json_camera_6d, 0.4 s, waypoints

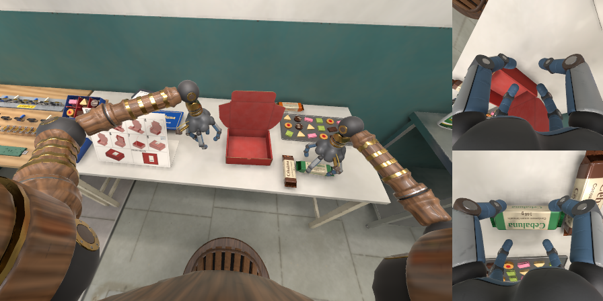R 479 69 887, 0 57 82, -57 -68 46, 119, tips 0 -70 179, 69 0 179, 0 69 179, -69 0 179. L -101 -61 867, 14 57 81, -99 4 15, 70, tips 0 45 179, 45 0 179, 0 -44 179, -44 0 179. Base. Head 5 55. Camera 1683, 0 -57 -82
{"right": {"position": [0.479, 0.069, 0.887], "rotation": [-0.821, 0.469, -0.326, -0.572, -0.677, 0.464], "gripper": 0.119, "thumb": [0.000, -0.070, 0.179], "index": [0.069, 0.000, 0.179], "middle": [0.000, 0.069, 0.179], "ring": [-0.069, 0.000, 0.179]}, "left": {"position": [-0.101, -0.061, 0.867], "rotation": [-0.054, 0.821, -0.569, -0.988, 0.038, 0.148], "gripper": 0.070, "thumb": [0.000, 0.045, 0.179], "index": [0.045, 0.000, 0.179], "middle": [0.000, -0.044, 0.179], "ring": [-0.044, 0.000, 0.179]}, "base": [0.000, 0.000, 0.000], "head": [0.086, 0.961]}

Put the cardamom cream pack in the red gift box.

{"right": {"position": [0.481, 0.080, 0.901], "rotation": [-0.820, 0.469, -0.326, -0.572, -0.676, 0.464], "gripper": 0.092, "thumb": [0.000, -0.055, 0.179], "index": [0.055, 0.000, 0.179], "middle": [0.000, 0.054, 0.179], "ring": [-0.054, 0.000, 0.179]}, "left": {"position": [-0.101, -0.061, 0.867], "rotation": [-0.054, 0.820, -0.569, -0.988, 0.038, 0.148], "gripper": 0.070, "thumb": [0.000, 0.045, 0.179], "index": [0.045, 0.000, 0.179], "middle": [0.000, -0.045, 0.179], "ring": [-0.044, 0.000, 0.179]}, "base": [0.000, 0.000, 0.000], "head": [0.085, 0.961]}
